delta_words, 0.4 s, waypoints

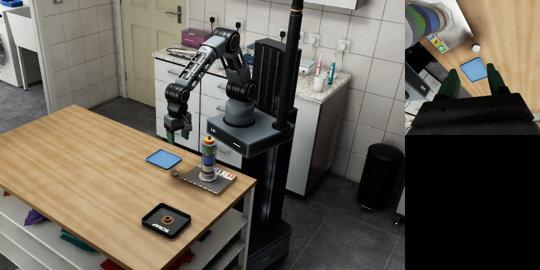R -75 817 1428, 1 100 1, -80 1 -60, 55. Base. Camera 1001, 1 49 87, 100 -3 0

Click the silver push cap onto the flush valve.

R left 16 down 133 away 5 ccw 18
